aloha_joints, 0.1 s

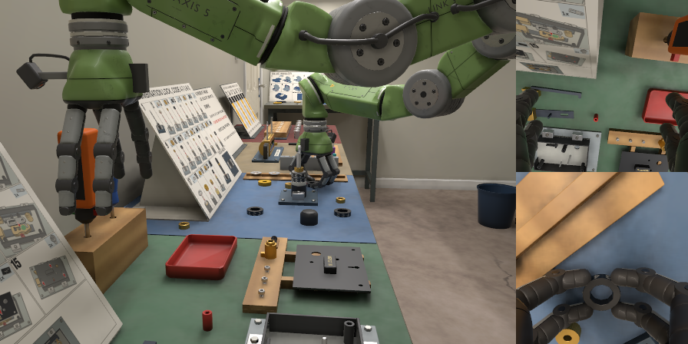R joints 11 -18 54 61 140 118 -44, 457 -271 -1, 0 0 -100, -99 12 0, 17, tips 19 -17 131, 18 16 131, -18 17 131, -18 -17 131. L joints 42 -36 93 58 115 154 -164, 344 435 178, 0 0 -100, 54 -84 0, 126, tips 18 74 147, 18 -74 147, -18 -74 147, -18 74 147. Torso joints 793. Base. Camera -80 744 306, 56 -80 -23, -82 -58 -1
[0.734, -0.626, 1.629, 1.005, 2.002, 2.689, -2.870, 1.00, 0.018, 0.074, 0.147, 0.018, -0.074, 0.147, -0.018, -0.074, 0.147, -0.018, 0.074, 0.147, 0.194, -0.315, 0.936, 1.057, 2.447, 2.062, -0.770, 0.14, 0.019, -0.017, 0.131, 0.018, 0.016, 0.131, -0.018, 0.017, 0.131, -0.018, -0.017, 0.131, 0.793, 0.000, 0.000, 0.000]

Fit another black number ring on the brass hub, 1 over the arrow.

[0.735, -0.626, 1.629, 1.005, 2.002, 2.689, -2.870, 1.00, 0.018, 0.074, 0.147, 0.018, -0.074, 0.147, -0.018, -0.074, 0.147, -0.018, 0.074, 0.147, 0.192, -0.325, 0.951, 1.063, 2.436, 2.081, -0.779, 0.10, 0.019, -0.017, 0.130, 0.018, 0.013, 0.129, -0.018, 0.013, 0.129, -0.018, -0.014, 0.129, 0.793, 0.000, 0.000, 0.000]
